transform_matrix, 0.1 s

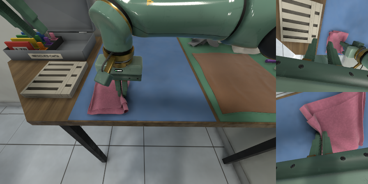R 551 50 17, 1 5 -100, 1 100 5, 4. L 599 245 188, 17 -26 -95, -5 -96 26, 26. Base. Head 0 49. Camera 308 0 294, 66 0 -75, 0 -100 0
right matrix: -1.000 0.014 0.006 0.551 0.014 0.999 0.049 0.050 -0.005 0.049 -0.999 0.017; gripper: 0.004
left matrix: 0.985 -0.046 0.166 0.599 -0.001 -0.965 -0.263 0.245 0.173 0.259 -0.950 0.188; gripper: 0.026
base: 0.000 0.000 0.000
head: 0.000 0.848

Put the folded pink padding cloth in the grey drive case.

right matrix: -1.000 0.006 0.004 0.550 0.006 0.999 0.049 0.053 -0.004 0.049 -0.999 0.024; gripper: 0.000
left matrix: 0.985 -0.046 0.166 0.600 0.000 -0.965 -0.263 0.245 0.172 0.259 -0.950 0.188
head: 0.000 0.847
